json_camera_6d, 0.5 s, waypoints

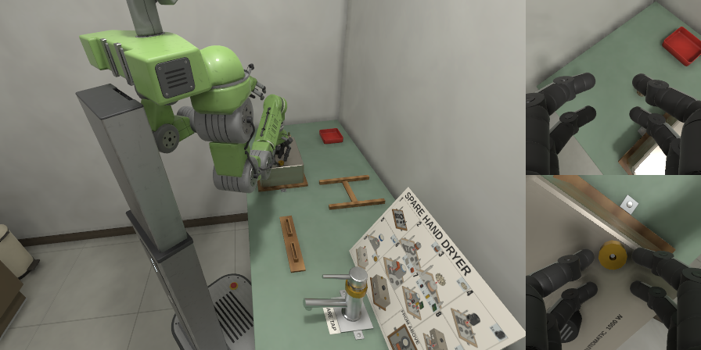R 69 -69 1258, 8 81 58, -76 43 -50, 35, tips 19 -25 146, 18 25 147, -18 25 147, -18 -25 146. L -21 -411 1428, 49 23 84, 78 30 -54, 34, tips 19 25 146, 18 -25 146, -18 -25 146, -18 25 147. Base. Camera 807, -8 -81 -58
{"right": {"position": [0.069, -0.069, 1.258], "rotation": [0.650, 0.397, -0.648, -0.756, 0.425, -0.497], "gripper": 0.035, "thumb": [0.019, -0.025, 0.146], "index": [0.018, 0.025, 0.147], "middle": [-0.018, 0.025, 0.147], "ring": [-0.018, -0.025, 0.146]}, "left": {"position": [-0.021, -0.411, 1.428], "rotation": [0.379, -0.925, 0.028, 0.783, 0.305, -0.543], "gripper": 0.034, "thumb": [0.019, 0.025, 0.146], "index": [0.018, -0.025, 0.146], "middle": [-0.018, -0.025, 0.146], "ring": [-0.018, 0.025, 0.147]}, "base": [0.000, 0.000, 0.000]}

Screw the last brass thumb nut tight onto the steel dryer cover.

{"right": {"position": [0.062, -0.057, 1.246], "rotation": [0.979, -0.173, 0.111, 0.190, 0.553, -0.811], "gripper": 0.034, "thumb": [0.019, -0.026, 0.146], "index": [0.018, 0.026, 0.147], "middle": [-0.018, 0.025, 0.147], "ring": [-0.018, -0.025, 0.146]}, "left": {"position": [-0.021, -0.411, 1.428], "rotation": [0.380, -0.925, 0.027, 0.783, 0.306, -0.542], "gripper": 0.034, "thumb": [0.019, 0.025, 0.146], "index": [0.018, -0.025, 0.146], "middle": [-0.018, -0.025, 0.146], "ring": [-0.018, 0.026, 0.147]}, "base": [0.000, 0.000, 0.000]}
